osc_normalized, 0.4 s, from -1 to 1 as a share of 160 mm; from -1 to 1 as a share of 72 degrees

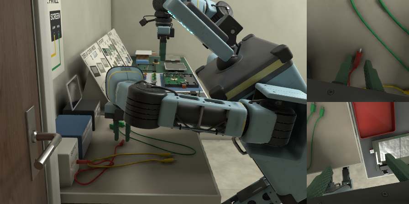R 355 -320 1069, 0 0 -100, 0 -100 0, 110. L 499 -18 828, 1 1 -100, -99 16 -1, 27. Base. Camera 414 1058 1289, -2 -96 -29, -100 1 2

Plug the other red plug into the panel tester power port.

[0.000, 0.000, 0.000, 0.000, 0.000, 0.000, -1.00, -0.001, 0.004, -0.065, 0.000, 0.000, 0.000, 0.50, 0.000, 0.000, 0.000]
